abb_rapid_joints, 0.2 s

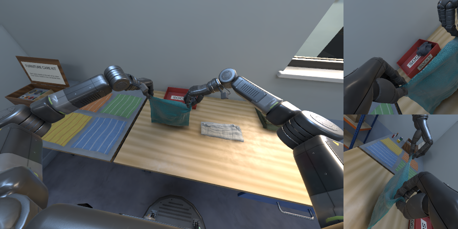R joints 79 23 -76 62 119 -64 -61, 557 -12 1020, 0 24 -97, 0 97 24, 0, tips 14 45 122, 23 56 125, 4 56 125, -12 50 122, -28 52 109. L joints 74 55 -69 105 58 -56 33, 557 210 1057, 20 -8 -98, -92 33 -21, 0, tips 15 -39 125, 21 -53 126, 2 -48 126, -13 -47 121, -27 -49 110. Torso joints 348. Base. Head 9 46. Camera 78 14 1441, 68 11 -73, 16 -99 0
T_ROB_R: MoveAbsJ [79.0,22.6,-75.8,62.2,118.8,-63.8,-61.1], vmax, fine, tool0;
T_ROB_R: g_MoveTo 0.0;
T_ROB_R: Set_thumb [13.8,45.2,121.7];
T_ROB_R: Set_index [22.9,55.8,125.4];
T_ROB_R: Set_middle [4.1,56.0,125.0];
T_ROB_R: Set_ring [-12.4,50.2,121.8];
T_ROB_R: Set_little [-27.7,51.7,109.4];
T_ROB_L: MoveAbsJ [74.0,54.9,-68.7,105.1,57.8,-56.4,33.4], vmax, fine, tool0;
T_ROB_L: g_MoveTo 0.0;
T_ROB_L: Set_thumb [15.3,-39.1,125.1];
T_ROB_L: Set_index [21.5,-53.0,126.5];
T_ROB_L: Set_middle [2.0,-47.9,125.6];
T_ROB_L: Set_ring [-12.6,-47.1,121.4];
T_ROB_L: Set_little [-27.5,-48.6,109.6];
Set_torso [348.3];
Set_base [0.0,0.0,0.0];
Set_head [9.0,45.8];

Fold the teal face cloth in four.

T_ROB_R: MoveAbsJ [78.7,24.5,-77.8,66.0,119.5,-61.3,-60.3], vmax, fine, tool0;
T_ROB_R: Set_thumb [18.9,71.1,107.6];
T_ROB_R: Set_index [19.8,37.3,116.6];
T_ROB_R: Set_middle [4.5,46.9,120.3];
T_ROB_R: Set_ring [-12.4,50.6,121.8];
T_ROB_R: Set_little [-27.6,52.2,109.5];
T_ROB_L: MoveAbsJ [72.4,56.2,-69.0,107.3,56.2,-55.7,35.0], vmax, fine, tool0;
T_ROB_L: Set_thumb [20.1,-77.0,105.3];
T_ROB_L: Set_index [19.0,-28.8,115.1];
T_ROB_L: Set_middle [4.7,-39.3,120.1];
T_ROB_L: Set_ring [-12.6,-46.6,121.2];
Set_base [0.2,-0.2,0.0];
